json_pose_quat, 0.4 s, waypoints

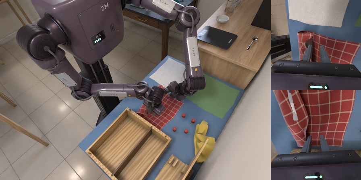R 356 19 49, -15 0 -99, 99 0 -15, 25. L 359 176 54, -57 -1 -82, 82 0 -57, 25. Base. Camera 647 -332 901, -45 39 -80, 75 65 -10
{"right": {"position": [0.356, 0.019, 0.049], "rotation": [0.052, -0.706, -0.705, 0.052], "gripper": 0.025}, "left": {"position": [0.359, 0.176, 0.054], "rotation": [0.208, -0.674, -0.676, 0.212], "gripper": 0.025}, "base": [0.000, 0.000, 0.000]}

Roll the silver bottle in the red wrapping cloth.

{"right": {"position": [0.381, 0.020, 0.053], "rotation": [0.021, -0.707, -0.707, 0.023], "gripper": 0.031}, "left": {"position": [0.384, 0.177, 0.056], "rotation": [0.140, -0.692, -0.694, 0.141], "gripper": 0.031}}
